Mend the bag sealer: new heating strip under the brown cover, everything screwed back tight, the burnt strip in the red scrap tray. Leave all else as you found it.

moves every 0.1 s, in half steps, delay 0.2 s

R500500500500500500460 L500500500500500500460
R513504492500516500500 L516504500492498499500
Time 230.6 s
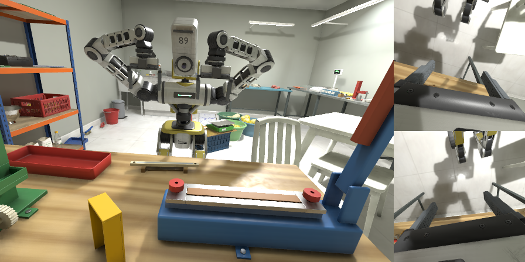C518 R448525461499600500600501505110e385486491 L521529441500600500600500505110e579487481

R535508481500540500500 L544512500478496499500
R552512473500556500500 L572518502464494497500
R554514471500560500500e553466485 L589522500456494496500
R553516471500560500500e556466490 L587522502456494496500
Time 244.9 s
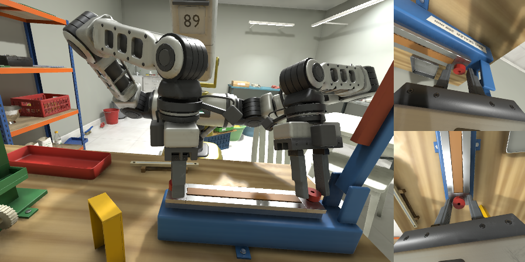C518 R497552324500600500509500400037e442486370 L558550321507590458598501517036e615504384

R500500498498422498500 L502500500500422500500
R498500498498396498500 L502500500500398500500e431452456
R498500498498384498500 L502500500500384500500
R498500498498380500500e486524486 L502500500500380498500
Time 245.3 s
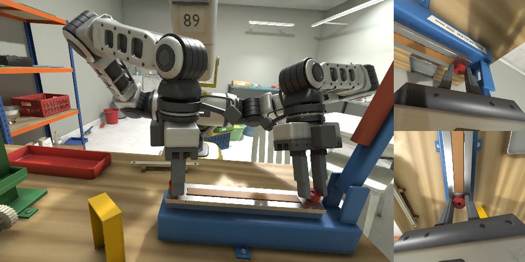C518 R497552324500600500526500404027e441487369 L558550321514591460594500535025e611501382

R501500496498378500500 L502500502500378498500e422476455
R501500496498378498500 L500500502500380500500
R501500496498382498500 L500500502500382500500
R501500496496388497500e489522490 L498500502500388500500e454504471
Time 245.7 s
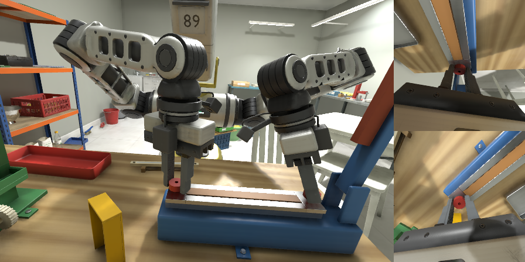C518 R497552324500600501591501458027e438492366 L558550322540591486533500594025e595493372

R501500496496408497500 L498500500500410500500
R501500496498438498510 L498500500500440500511
R503500496498488498500 L498500498500488500500
R502500498500536498500 L498500498500536500500
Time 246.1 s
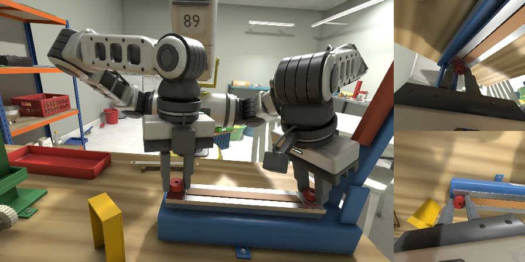C518 R497552325499600500593501536027e436497363 L558550322538591518456500590025e585494366

R500500500500576500500e505482509 L500500498500578500500
R500500500500602500500 L502500498500602500500
R502500502500616500500 L502500498500616500500e548494533
R500500502502620500500e512474516 L500500498500620500500
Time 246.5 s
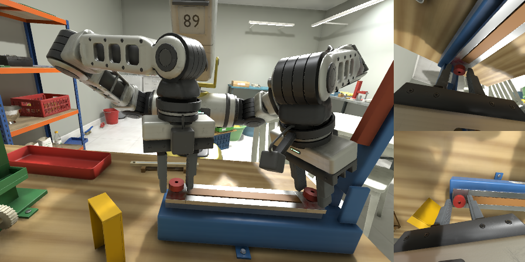C518 R497552324500600500598500518037e436496363 L558551322541591511473500596036e587493367

R500498500502622500500 L498498498500620500500
R500498498500622500500 L498500498500620500500
R502500500500618500500e516474518 L498502498502618500500e578540549
R500500502500612500500 L498500498502612500500
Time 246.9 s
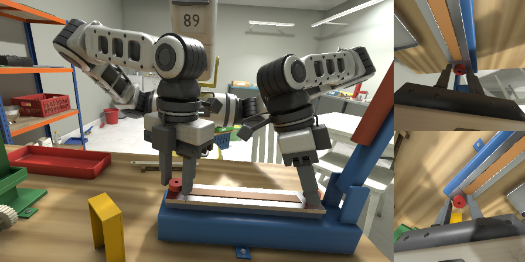C518 R497551324500600500577500437037e438491366 L558550322535591476557500582036e599494374

R500500500500590500500 L498498498500590500500
R500500498500562500463 L500500500500560500464
R500500500500512500500e505494505 L500502500500512498500
R500500498500464500500 L500502500500464498500e478476487
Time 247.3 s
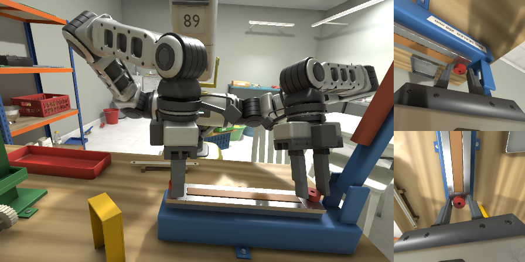C518 R497551324500600500509500400037e442486370 L558550321507591458599500517036e614503384

R500500498500422500500 L502502500502424500500
R500500498498398498500 L502502500502396500500
R500500498498384498500e480522483 L502502502500382500500e420452450
R500500498498378498500 L502502502500378498500
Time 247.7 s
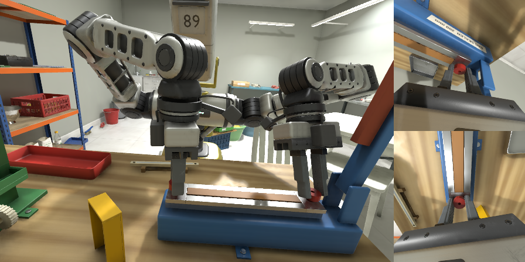C518 R497552324500600500526500404026e441487369 L558550321514591460594500534027e611501382

R500500498498378498500 L500502502500378498500
R501500496498378498500e486526486 L500502502500378500500e429488460
R501500496498380498500 L500502502500380500500
R501500496498386498500 L498502502500386500500
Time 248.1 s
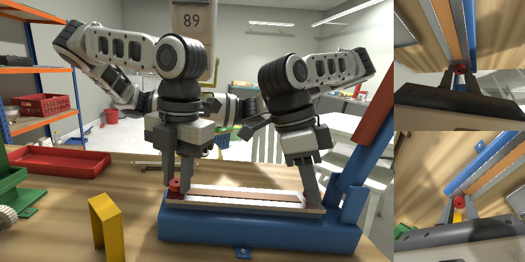C518 R497552324499600500591501458026e438493365 L559550322540591486534500594027e595493372

R501500496498408498500 L498500500500408500500
R501500496498438498510e495508495 L496500499500438500510
R503500496500488498500 L498500498500486500509
R500500498500536498500 L498500498500534500500
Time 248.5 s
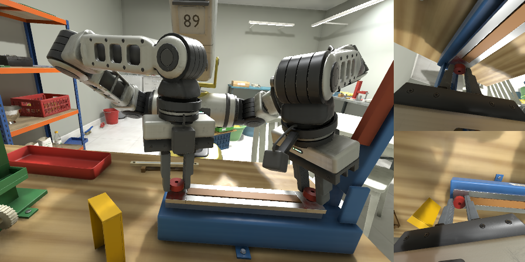C518 R497551324499600500593501536026e436498363 L559550322538591518457500590027e586494366

R500500500500576500500 L500500498500576500500e516488516
R500498502500602500500 L502500498500602500500
R502500502500614500500e510474516 L500500498500614500500
R502500500502620500500 L500500498500618500500
